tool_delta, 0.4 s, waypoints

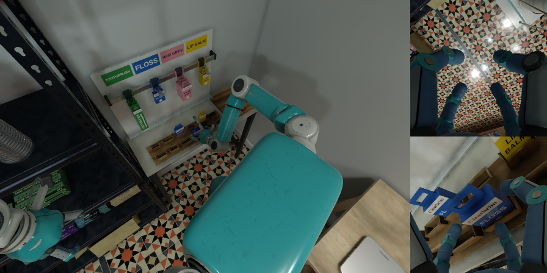R -25 907 579, -50 50 71, 29 87 -41, 124, tips 0 -98 105, 40 0 123, 0 39 123, -40 0 123. L -289 459 26, -1 100 0, 66 0 75, 48, tips 0 31 123, 30 0 124, 0 -30 124, -30 0 124. Base. Camera 976, 1 86 52, 100 -1 0

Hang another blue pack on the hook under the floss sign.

R499500507500500500499t500499500i500500500m500501500r500500500 L500500500500500500501t500500500i500500500m500500500r500500500 B500500500
